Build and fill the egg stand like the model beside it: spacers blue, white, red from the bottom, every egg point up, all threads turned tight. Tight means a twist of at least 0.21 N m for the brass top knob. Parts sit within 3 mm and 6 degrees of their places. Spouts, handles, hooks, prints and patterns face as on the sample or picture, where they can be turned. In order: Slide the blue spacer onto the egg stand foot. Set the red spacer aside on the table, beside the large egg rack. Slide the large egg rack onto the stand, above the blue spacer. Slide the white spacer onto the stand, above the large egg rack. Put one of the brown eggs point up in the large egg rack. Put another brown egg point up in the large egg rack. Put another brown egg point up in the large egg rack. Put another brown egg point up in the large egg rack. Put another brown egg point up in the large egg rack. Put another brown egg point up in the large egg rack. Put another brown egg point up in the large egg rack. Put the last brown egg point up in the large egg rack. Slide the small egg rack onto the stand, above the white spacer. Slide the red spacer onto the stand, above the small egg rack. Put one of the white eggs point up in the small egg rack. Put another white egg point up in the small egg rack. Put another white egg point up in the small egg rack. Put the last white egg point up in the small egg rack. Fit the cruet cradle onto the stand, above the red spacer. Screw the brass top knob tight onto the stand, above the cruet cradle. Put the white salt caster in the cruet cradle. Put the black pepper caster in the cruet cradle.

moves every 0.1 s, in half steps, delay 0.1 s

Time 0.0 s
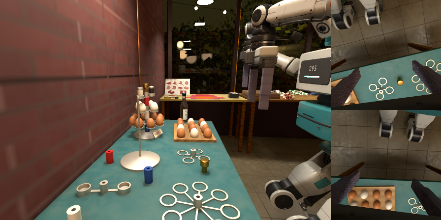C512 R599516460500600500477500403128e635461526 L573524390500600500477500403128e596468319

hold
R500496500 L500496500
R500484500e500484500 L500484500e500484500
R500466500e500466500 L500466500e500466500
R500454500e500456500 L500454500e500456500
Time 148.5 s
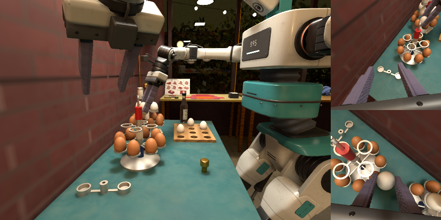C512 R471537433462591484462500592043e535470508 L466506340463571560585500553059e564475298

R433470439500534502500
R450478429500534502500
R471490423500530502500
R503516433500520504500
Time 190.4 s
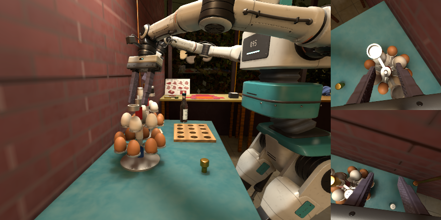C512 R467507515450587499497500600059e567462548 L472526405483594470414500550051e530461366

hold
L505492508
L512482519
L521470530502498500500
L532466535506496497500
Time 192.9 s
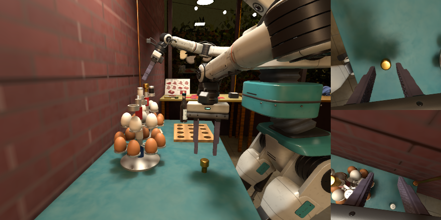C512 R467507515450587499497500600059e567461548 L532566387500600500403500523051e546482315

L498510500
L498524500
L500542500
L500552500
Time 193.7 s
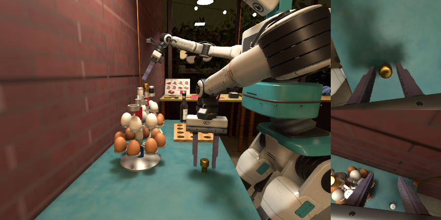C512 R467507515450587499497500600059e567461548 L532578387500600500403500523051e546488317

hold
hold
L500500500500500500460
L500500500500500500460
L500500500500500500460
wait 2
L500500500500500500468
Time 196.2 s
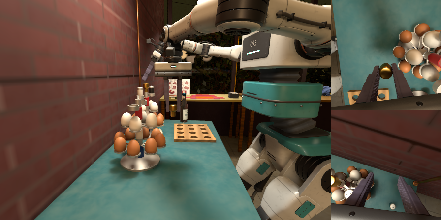C512 R467507515450587499497500600059e567461548 L503531409501600500400501498030e533467340

L428432522500484502500
L423438517500482502500
L419444511500482502500
L420456503500482502500
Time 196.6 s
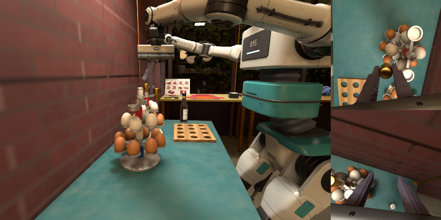C512 R467507515450587499497500600059e567461548 L488516414501600500401501485030e531460354

L427468496500482502500
L447482492498486504500
L467492492498490504500
L483498494
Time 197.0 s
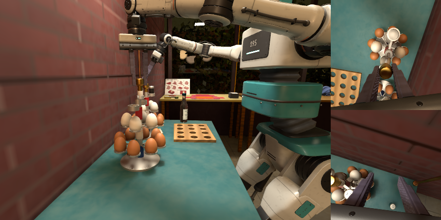C512 R467507515450587499497500600059e567461548 L473509414501600500404501473030e531457369

hold
hold
hold
L503502490
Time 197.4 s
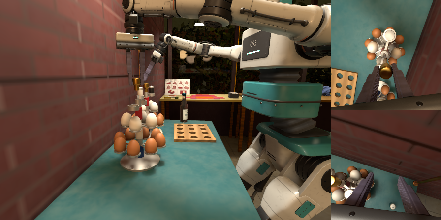C512 R467507515450587499497500600059e567461548 L471509413500600500404500471030e531457371

L506504481
L509508473
L511512471
L506514481
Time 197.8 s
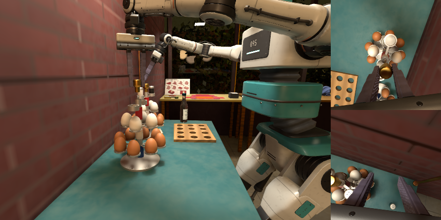C512 R467507515450587498497500600059e567461548 L473510409499600500404499471030e531457364

L501512494
L500512500500500498500
L500510500
L500506500
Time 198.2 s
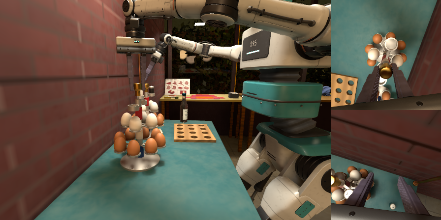C512 R467507515450587499497500600059e567461548 L473513407501600500404501471030e531459361

hold
hold
L500502500
L500506500
L502506500
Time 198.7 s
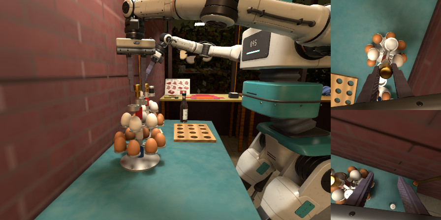C512 R467507515450587499497500600059e567461548 L473514407501600500404501471030e530459361

L502506500500504502500
L500502500500526500500
L500502500500552500500
L500502500500576500500
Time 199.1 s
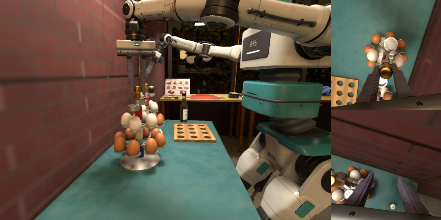C512 R467507515450587499497500600059e567461548 L473515407500600500402500479030e530460360

L500502500500592500500
L500502500500598500500
L500502500500600500500
L500502500500600500500
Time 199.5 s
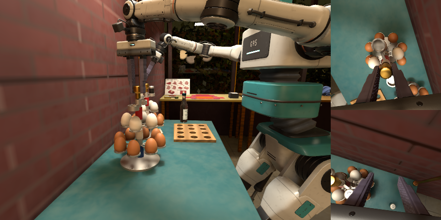C512 R467507515450587499497500600059e567461548 L473515407500600500410500543030e530460360

L498502500500600500500
L498502500500602500500
L498502500500602500500
L498502500500600500500
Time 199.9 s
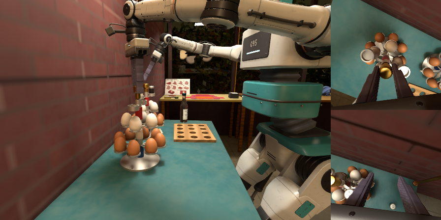C512 R467507515450587499497500600059e567461548 L473516407500600500465500594030e530461360

L498502500500600500500
L498502500500600500500
L498502502500600500500
L498502502500602500500
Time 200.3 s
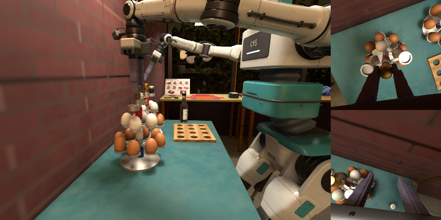C512 R467507515450587499497500600059e567461548 L473516407500600500540500592030e530461360

L498502502500602500500
L498502502500600500500
L498502502500600500500
L498502502500602500500
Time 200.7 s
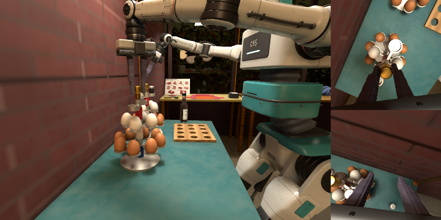C512 R467507515450587499497500600059e567461548 L473516407500600500592500538030e530461360

L500502502500602500500
L500502502500600500500
L500502502500600498500
L500502502500602498500
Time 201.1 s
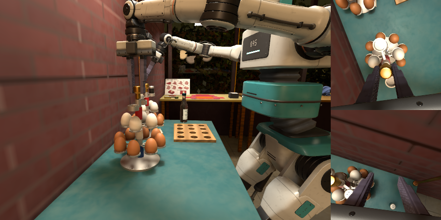C512 R467507515450587499497500600059e567461548 L473516407500600500593500463030e530462359

L500502502500602498500
L500502502500600500500
L500502502500600500500
L500502502500602500500
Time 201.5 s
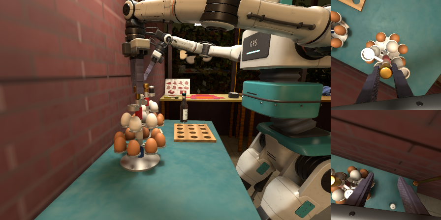C512 R467507515450587499497500600059e567461548 L473516407500600500541500409030e530462360

L500502502500598500500
L500502502500584500500
L502502502500564500500
L500502500500536500500
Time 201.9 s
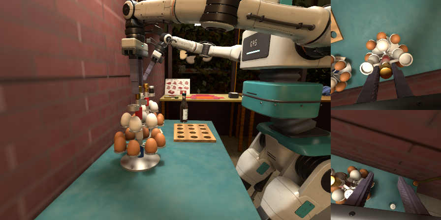C512 R467507515450587499497500600059e567461548 L473516407500600500471500404030e530462360

hold
hold
hold
L500502500500500500514
hold
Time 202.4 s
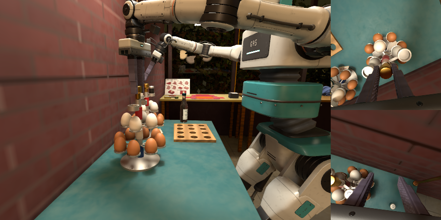C512 R467507515450587499497500600059e567461548 L473516407500600500456500410030e530462360

hold
L500502500
hold
hold
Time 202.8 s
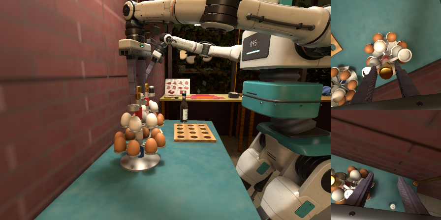C512 R467507515450587499497500600059e567461548 L473516407500600500456500410044e530462360

L500498500500472500500
L500498500500444500500
L500500500500420500500
L500500500500404500500
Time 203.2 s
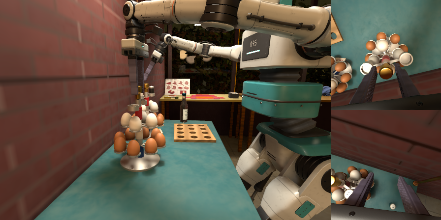C512 R467507515450587499497500600059e567461548 L473516407500600500483500401044e530462360

L500500500500396500500
L500500500500394500500
L500500500500396500500
L500500500500396500500
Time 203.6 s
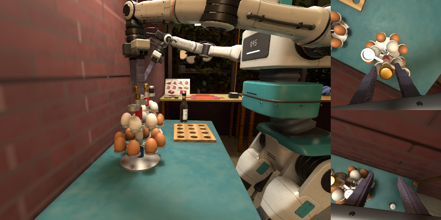C512 R467507515450587499497500600059e567461548 L473516407500600500558500419044e530462360

L500500500500394500500
L500500500500394500500
L500500500500396500500
L500500500500396500500
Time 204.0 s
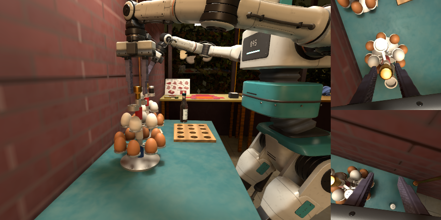C512 R467507515450587499497500600059e567461548 L473516407500600500599500485044e530462360

L500500500500394500500
L500500500500394500500
L500500500500396500500
L500500500500396500500
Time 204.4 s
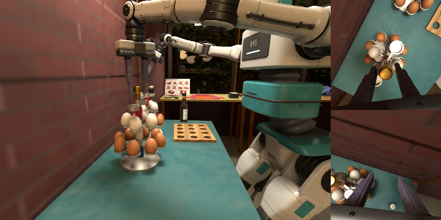C512 R467507515450587499497500600059e567461548 L473516407500600500579500561044e530462360

L500500500500394500500
L500500500500394500500
L500500500500396502500
L500500500500396502500
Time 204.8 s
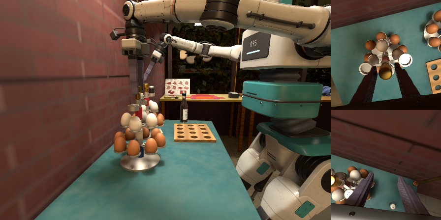C512 R467507515450587499497500600059e567461548 L473516407500600500512500599044e530461360

L500500500500394500500
L500500500500394498500
L500500500500396500500
L500500500500396500500
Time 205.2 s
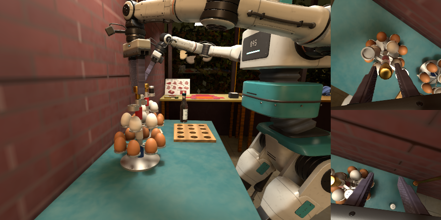C512 R467507515450587499497500600059e567461548 L473516407500600500437500577044e530461360

L500500500500394500500
L500500500500394500500
L500500500500396500500
L500500500500398498500
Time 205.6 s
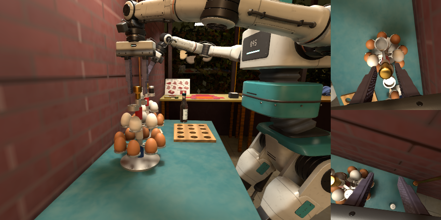C512 R467507515450587499497500600059e567461548 L473516407500600500400500508044e530461359

L500500500500412498500
L500500500500434500500
L500500500500464500500
L500500500500488500500
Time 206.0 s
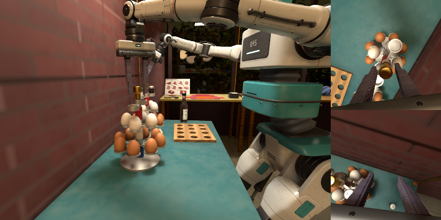C512 R467507515450587499497500600059e567461548 L473516407500600500412500452044e530460360

hold
hold
L500500498500500500481
hold
hold
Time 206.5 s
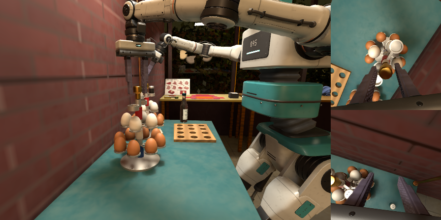C512 R467507515450587499497500600059e567461548 L473516407500600500414500450044e530460360

hold
L500500500
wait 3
L500500500500528500500
L500500500500556500500
